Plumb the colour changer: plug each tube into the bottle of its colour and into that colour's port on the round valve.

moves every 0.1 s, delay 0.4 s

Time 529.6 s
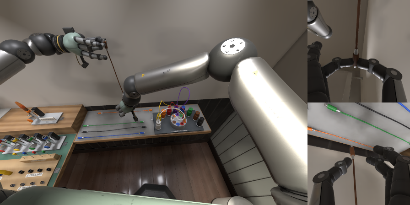C546 R458624356470585544417500444029t500476645i523538646m500523647r477544647e545528311 L451535365600500509491500600005t500506629i523421645m500483630r477411640e362551276

hold
hold
hold
hold
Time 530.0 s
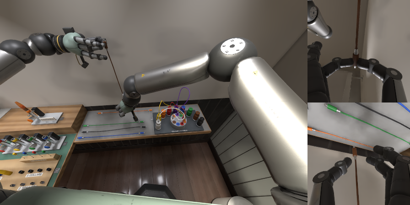C546 R458623356470585544417500444029t500476645i523538646m500523647r477544647e545528311 L451535365600500509491500600005t500506629i523421645m500483630r477411640e362551276

hold
hold
hold
hold
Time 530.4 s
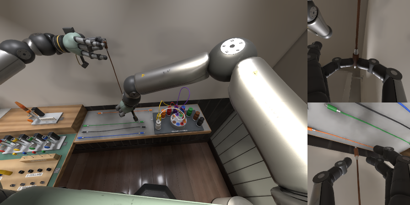C546 R458624356470585544417500444029t500476645i523538646m500523647r477544647e545528311 L451535365600500509491500600005t500506629i523421645m500483630r477411640e362551276

hold
hold
hold
hold
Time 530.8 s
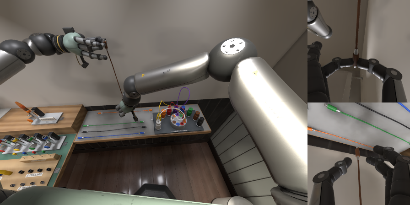C546 R458624356470585544417500444029t500476645i523538646m500523647r477544647e545528311 L451535365600500509491500600005t500506629i523421645m500483630r477411640e362551276

hold
hold
hold
hold
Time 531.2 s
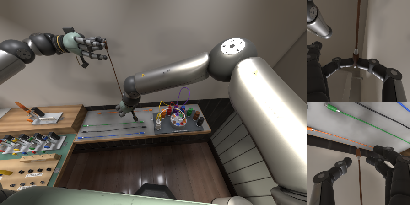C546 R458624356470585544417500444029t500476645i523538646m500523647r477544647e545528311 L451535365600500509491500600005t500506629i523421645m500483630r477411640e362551276

hold
hold
hold
R498502503500500499500
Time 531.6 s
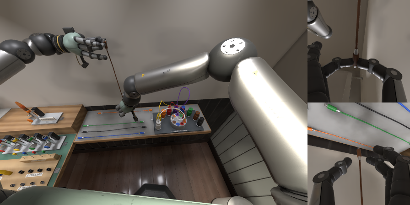C546 R458624356470585544417500444029t500476645i523538646m500523647r477544647e545528311 L451535365600500509491500600005t500506629i523421645m500483630r477411640e362551276

R495505507499500498500
R492508509498500498500
R492508510499500498500
R493507509500500498500
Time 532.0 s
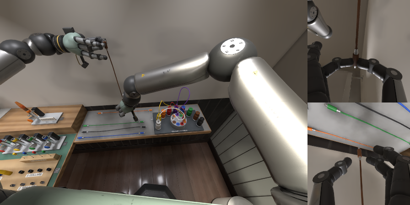C546 R458624356470585544417500444029t500476645i523538646m500523647r477544647e545528311 L451535365600500509491500600005t500506629i523421645m500483630r477411640e362551276

R496505507500500498500e489512500
R498503504e494514502
R499502502e498512502
Re498507501
